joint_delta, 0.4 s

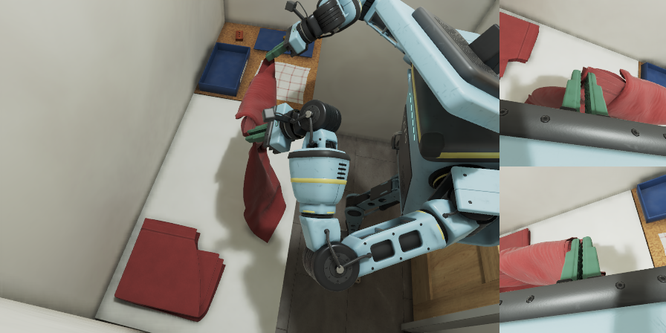R joints 112 49 -73 117 -119 82 -108, 551 -190 407, 74 12 -66, 0 -98 -18, 3. L joints 100 35 -58 116 51 -96 71, 547 135 407, 75 -12 -66, -1 -99 17, 8. Torso joints 477. Base. Camera 457 622 1059, 10 -51 -85, -98 -20 0

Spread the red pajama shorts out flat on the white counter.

R507509508524517518511498 L504501509523516476516498 B500500500
